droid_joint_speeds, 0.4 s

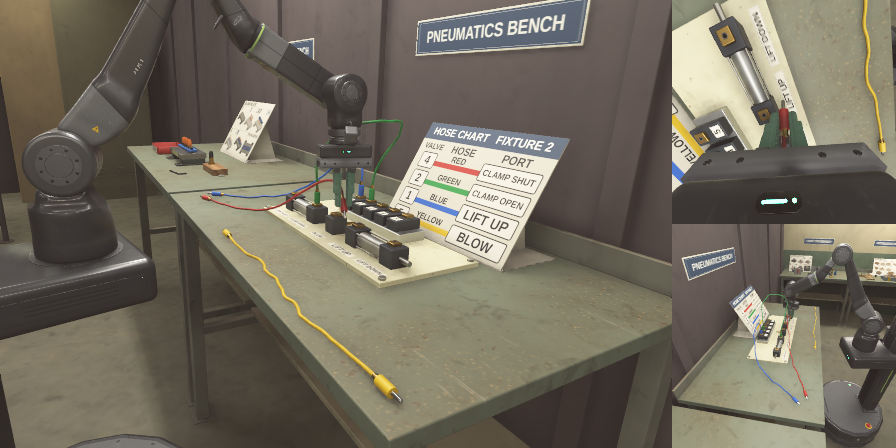R joints 20 41 80 -5 59 -80, 533 -256 118, -3 -6 -100, -89 46 0, 13. Torso joints 488. Base. Camera -108 -986 356, 62 73 -29, 77 -64 3

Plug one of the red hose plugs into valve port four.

[0.27, 0.29, -0.76, 1.03, 0.40, -0.34, 1.00, 0.000, 0.000, 0.000, 0.000]
